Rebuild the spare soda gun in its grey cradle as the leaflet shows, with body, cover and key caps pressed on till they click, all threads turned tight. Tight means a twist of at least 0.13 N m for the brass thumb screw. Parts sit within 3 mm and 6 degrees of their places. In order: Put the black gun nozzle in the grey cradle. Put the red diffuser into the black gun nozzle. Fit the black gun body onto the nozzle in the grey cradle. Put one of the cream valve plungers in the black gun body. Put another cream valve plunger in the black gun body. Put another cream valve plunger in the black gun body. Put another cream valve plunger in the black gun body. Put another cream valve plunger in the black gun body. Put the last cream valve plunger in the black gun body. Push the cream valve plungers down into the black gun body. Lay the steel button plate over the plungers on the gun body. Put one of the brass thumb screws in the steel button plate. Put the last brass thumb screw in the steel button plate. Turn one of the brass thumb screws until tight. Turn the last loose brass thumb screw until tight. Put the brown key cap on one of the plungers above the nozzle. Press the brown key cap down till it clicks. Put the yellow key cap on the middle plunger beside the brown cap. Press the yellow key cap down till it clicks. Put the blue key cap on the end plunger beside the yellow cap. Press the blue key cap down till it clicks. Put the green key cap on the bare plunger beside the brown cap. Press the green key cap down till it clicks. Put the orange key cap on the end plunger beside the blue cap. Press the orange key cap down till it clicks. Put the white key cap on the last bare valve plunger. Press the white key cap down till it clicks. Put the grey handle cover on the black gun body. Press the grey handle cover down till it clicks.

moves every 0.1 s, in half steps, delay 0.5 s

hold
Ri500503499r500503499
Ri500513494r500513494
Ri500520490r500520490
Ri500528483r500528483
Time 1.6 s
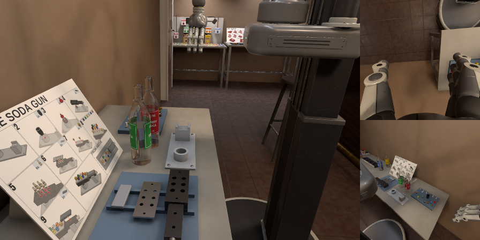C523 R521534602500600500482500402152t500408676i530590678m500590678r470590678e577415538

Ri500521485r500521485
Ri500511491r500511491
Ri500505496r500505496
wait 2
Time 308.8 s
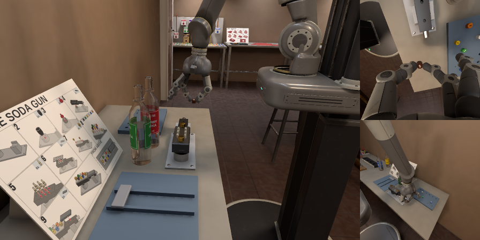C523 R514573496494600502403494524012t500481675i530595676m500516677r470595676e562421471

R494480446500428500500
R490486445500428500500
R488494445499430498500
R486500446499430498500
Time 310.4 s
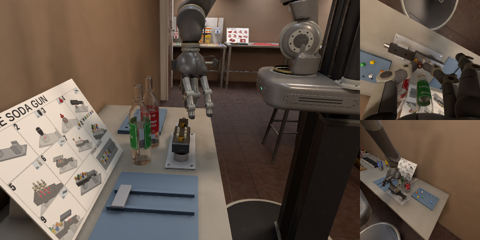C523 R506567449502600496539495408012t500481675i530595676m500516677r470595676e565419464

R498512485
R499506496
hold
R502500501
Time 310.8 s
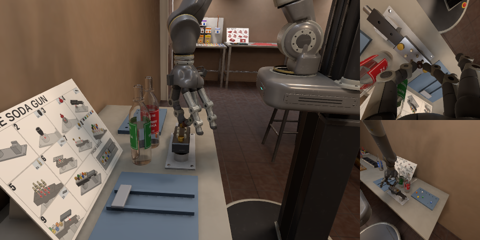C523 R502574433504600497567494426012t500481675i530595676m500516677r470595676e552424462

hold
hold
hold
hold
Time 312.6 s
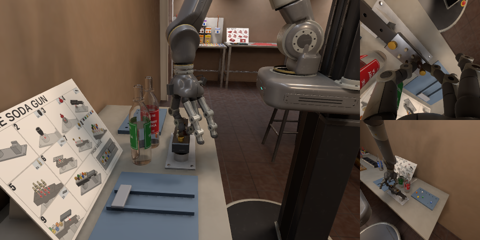C523 R503580431506600494567492426012t500481675i530595676m500516677r470595676e545428462

hold
Rt500503499m500494498
Rt500499500m500499500
Rt500498500m500501500
R500498500t500497500m500503500
Rt500497500m500504500
Rt500497500m500504500
Rt500497500i500512494m500503500r500512494
Ri500520489m500502500r500517491
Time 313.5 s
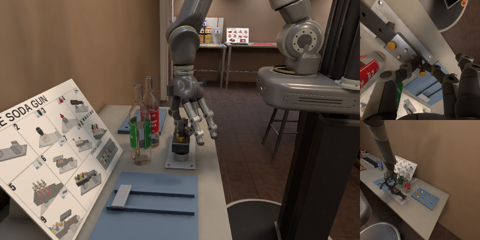C523 R503581431506600494567492426014t500480676i530595676m500517678r470595676e544428462

Rt500498500i500520488m500502500r500517490
Ri500516489r500516489
R500498500i500511491r500513490
R500494500i500507494r500510492
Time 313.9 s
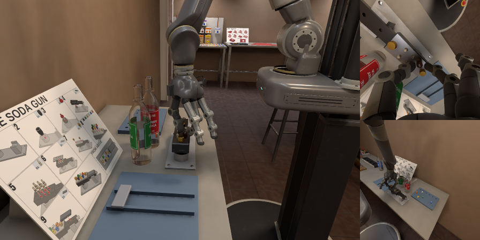C523 R503580431506600494567492426021t500477676i530595676m500521678r470595676e544428462

R499488502i500503497
R499480502i500505496
R494482507507500506500
R487492515515500514500i500503497r500501499
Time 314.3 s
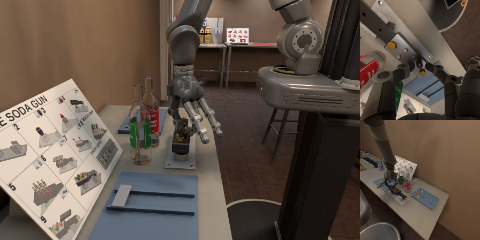C523 R503580431506600494567492426025t500475676i530619662m500523678r470617664e544428462

R488500513517500515500
R492504508511500511500
R497508503
R500512500
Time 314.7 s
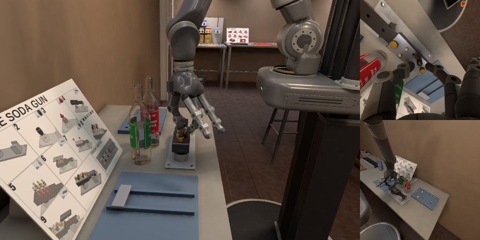C523 R503578431506600494567492426025t500475676i530622660m500523678r470624658e547427462

R500512500502500501500
R498510499
hold
R498508501
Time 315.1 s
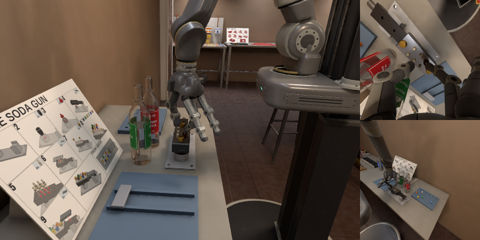C523 R500577434496600504567506426026t500475676i530625657m500523678r470624657e550425456

Rm500502502
hold
Rm500503503
R498504501t500496500m500508503
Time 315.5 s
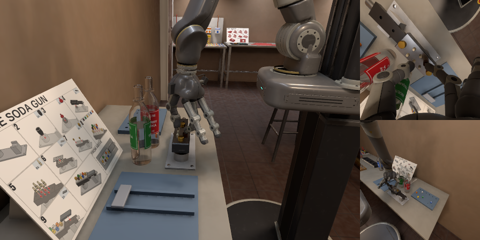C523 R500579434496600505567507426024t500475676i530625657m500522677r470625657e548426455

R498496501m500509503
R499488502m500510503
R504472507500504500500m500508502
R506452516500510500500m500501499
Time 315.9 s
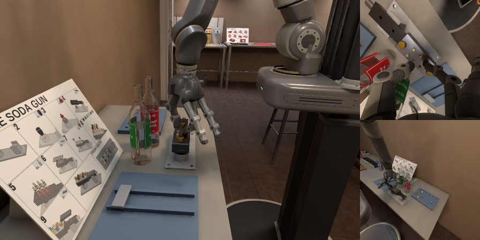C523 R500579434496600505567507426023t500475676i530625657m500521676r470625657e548426455

R504432530498526499500m500497498
R501420542496544499500
R497416549495558496500
R491418554495566496500
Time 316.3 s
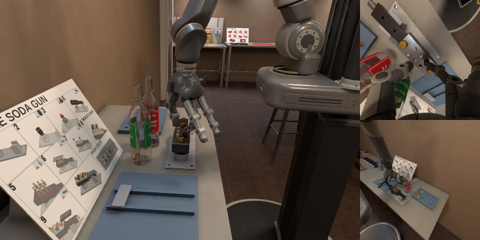C523 R500577434496600505567507426035t500471676i530625657m500530680r470625657e550425455

R482424557495570496500m500499500
R473430561495570496500
R465440567496570499500
R457450571496570501500
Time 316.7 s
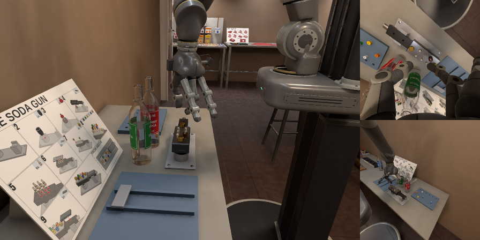C523 R501564441496600504551506414034t500471676i530625657m500528678r470625657e564419458

R449464573496570501500
R442484575496568501500
R435510575496564501500
R433532575497558503500
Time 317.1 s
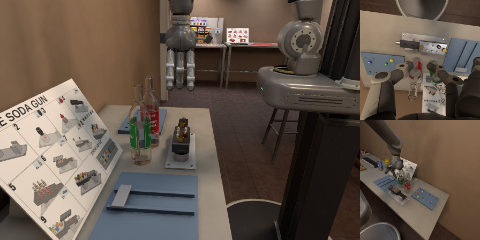C523 R497547453500600501501501400033t500471676i530625657m500527678r470625657e575416459

R438560572499536504500
R448582567499516502500
R460598555
R472608548
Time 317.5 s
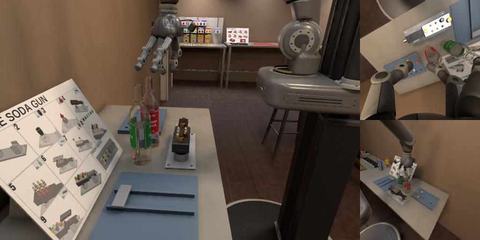C523 R484539471498600497444496417033t500471676i530625657m500527678r470625657e571417463

R487612540
R497614532
R506606524
R514594518
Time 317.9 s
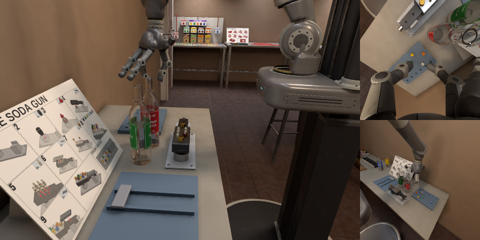C523 R472553486497600495425495434033t500471676i530625657m500527678r470625657e553424471

R515576513
R514556508
R509534505
R504516501
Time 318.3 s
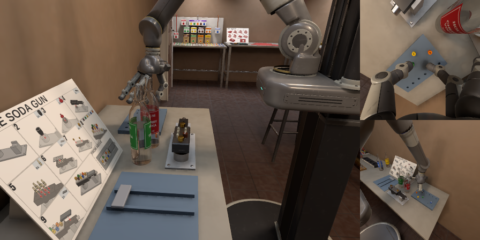C523 R469575494497600495425495434033t500471676i530625657m500527678r470625657e538435480

R502506499
hold
hold
hold
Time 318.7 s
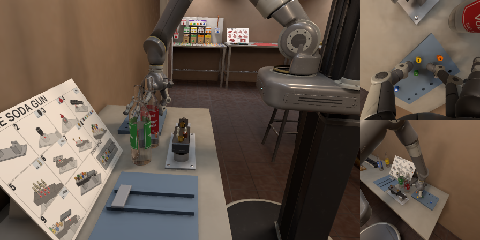C523 R472593498497600496426495433033t500471676i530625657m500527678r470625657e530443485

hold
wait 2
R500510500t500505500m500496500
R500520500
R500522500m500496500
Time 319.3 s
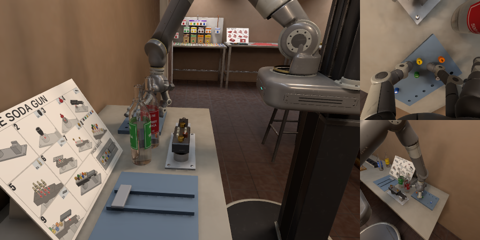C523 R472595498496600496426494433033t500471676i530625657m500527678r470625657e529444486

R500518500502500501500t500505500m500496500
R500512500t500505500m500496500
R500508500m500496500
R499504502t500505500m500496500
Rt500504500m500496500
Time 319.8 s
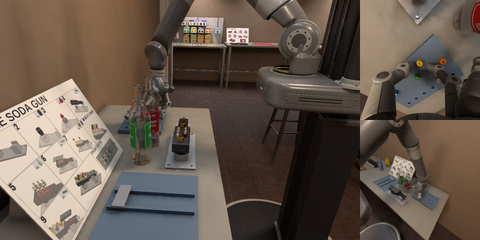C523 R472597498496600496426494433026t500474676i530625657m500524678r470625657e528446486

R500500500t500505500m500496500
Rt500501499m500497499
Rt500503498i500496504m500493497r500496504
Rt500506497i500493506m500488495r500493506
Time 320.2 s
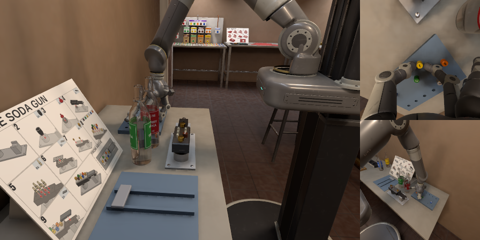C523 R472600498496600497426495433017t500479676i530625657m500520678r470625657e526448486

Ri500493506r500493506
R500496500t500507497i500492506r500492506
R500488500t500507498i500492506r500492506
R497476495i500492506r500492506
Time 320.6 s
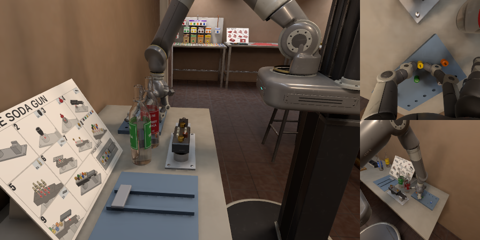C523 R472600498496600497426495433014t500481676i530625657m500519678r470625657e526448487

R493464490i500492505r500492505
R485444479i500492505r500492505
R479422471i500493504r500493504
R479404465i500492504r500493504
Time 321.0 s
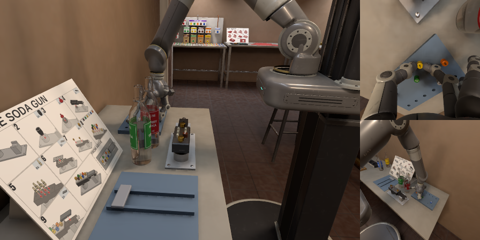C523 R472599498496600497426495433012t500481675i530616664m500517677r470616664e526448486

R482396462
R487392459i500494503r500495502
R491390458i500494503
R500390456r500497501
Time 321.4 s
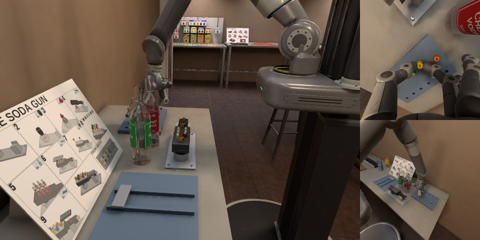C523 R470591495496600497426495433012t500482675i530607670m500517677r470607670e530443483

R508392457498498499500i500497501r500496501
R522396452498488499500
R535406450501474498500
R549430445501454498500
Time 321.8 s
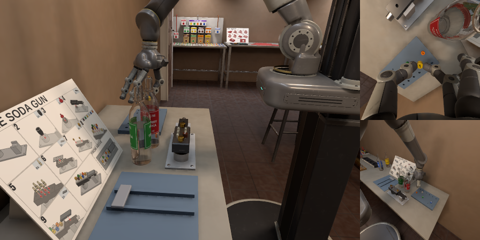C523 R466566486496600497426495433012t500482676i530598675m500517677r470599675e540432475

R560460442499440498500
R566496444499434498500
R566524444501430498500
R559546446501432498500
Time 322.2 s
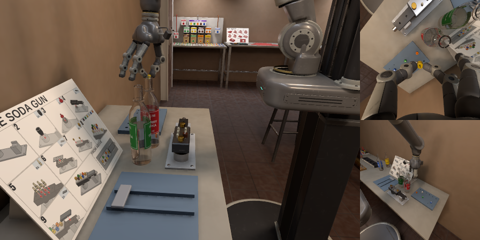C523 R469542476495600496431494428012t500482676i530594676m500517677r470594676e555423468

R552558448499432498500
R543566452499432498500
R538572453500434500500
R534576453500434500500
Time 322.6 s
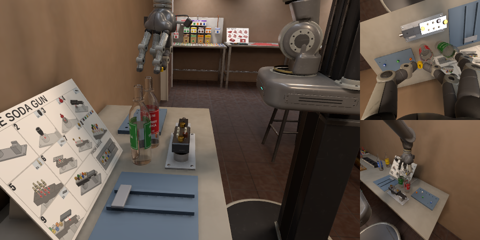C523 R483536463498600495470495405012t500482676i530594676m500517677r470594676e569418463

R530576452500436500500
R523578455500448500500
R520576458500462500500
R514562464498480499500
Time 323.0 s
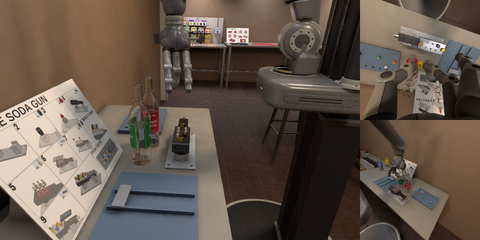C523 R494549452501600495523495403012t500482676i530594676m500517677r470594676e570418461

R509548475498494499500
R506530487
R502516494499500502500
R501506498
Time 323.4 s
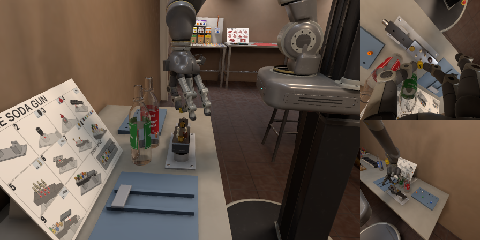C523 R500565443503600497560495420012t500482676i530594676m500517677r470594676e559421462

hold
hold
hold
hold
